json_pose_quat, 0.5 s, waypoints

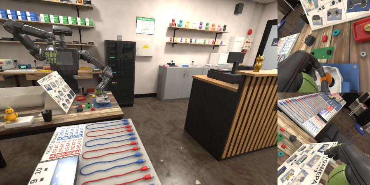R 424 -44 1106, 0 0 -100, 100 0 0, 96, tips 15 -12 123, 21 106 124, 4 106 125, -13 107 122, -28 104 102. L 540 291 795, -2 0 -100, -52 85 1, 1, tips 18 -34 107, 19 -55 108, 6 -44 67, -10 -42 59, -22 -41 54. Base. Camera 1747 138 1244, -86 40 -32, 41 91 4
{"right": {"position": [0.424, -0.044, 1.106], "rotation": [0.000, 0.707, 0.707, -0.001], "gripper": 0.096, "thumb": [0.015, -0.012, 0.123], "index": [0.021, 0.106, 0.124], "middle": [0.004, 0.106, 0.125], "ring": [-0.013, 0.107, 0.122], "little": [-0.028, 0.104, 0.102]}, "left": {"position": [0.540, 0.291, 0.795], "rotation": [0.008, 0.271, -0.963, 0.000], "gripper": 0.001, "thumb": [0.018, -0.034, 0.107], "index": [0.019, -0.055, 0.108], "middle": [0.006, -0.044, 0.067], "ring": [-0.010, -0.042, 0.059], "little": [-0.022, -0.041, 0.054]}, "base": [0.000, 0.000, 0.000]}

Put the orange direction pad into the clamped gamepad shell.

{"left": {"position": [0.540, 0.293, 0.787], "rotation": [0.006, 0.275, -0.961, -0.007], "gripper": 0.000, "thumb": [0.018, -0.036, 0.106], "index": [0.019, -0.052, 0.107], "middle": [0.006, -0.044, 0.066], "ring": [-0.010, -0.041, 0.059], "little": [-0.021, -0.041, 0.054]}}
